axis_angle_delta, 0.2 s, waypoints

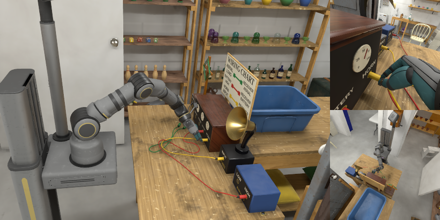R 587 127 50, 55 -1 -83, -2 -100 0, 0, tips 11 36 104, 13 49 106, 6 37 55. Base. Camera 167 -992 847, 18 86 -48, 98 -17 6

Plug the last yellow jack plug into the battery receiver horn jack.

position: 0.4 0.2 0.0; rotation: 0.29 -0.46 0.84 0.6; thumb: 0.3 0.9 -0.5; index: 0.3 -1.4 -0.6; middle: 0.0 0.1 0.0
base: 0.0 0.0 0.0
